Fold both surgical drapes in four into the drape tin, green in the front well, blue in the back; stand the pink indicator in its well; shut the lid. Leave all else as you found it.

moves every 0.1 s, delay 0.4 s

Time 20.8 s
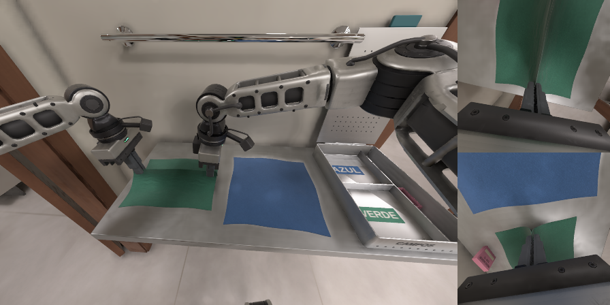C539 R486579331488599508495508400003e561512308 L434579334512599507494508400002e385534272 E494539

R502478523504500500500 L501478523504500500500
R501486514503500500500 L501486513503500500500
R500494507 L500494507
R499498502 L499498503
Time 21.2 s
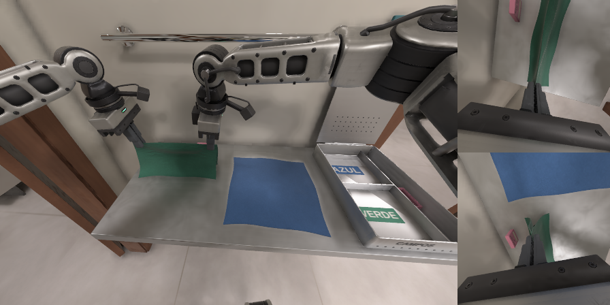C539 R487564343489598518495517402003e560506306 L434564346513598516494517402002e390528278 E494539

hold
R500500500
hold
hold
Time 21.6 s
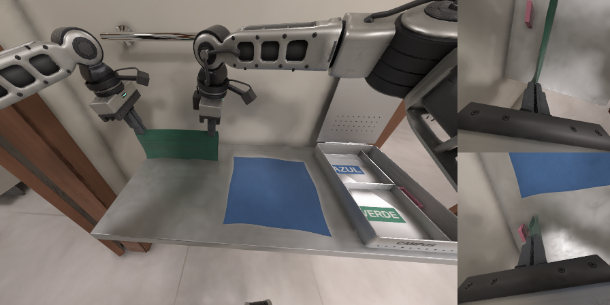C539 R487560347489597520495520402003e559505306 L435560350513597519494520402002e392526280 E494539

hold
hold
hold
hold
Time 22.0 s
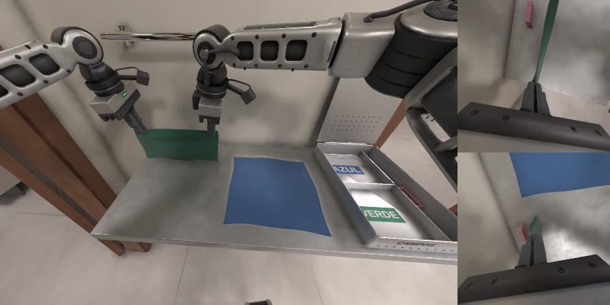C539 R487559347489597520495520402003e559505306 L435559350513597519494520402002e392526280 E494539

hold
hold
hold
hold
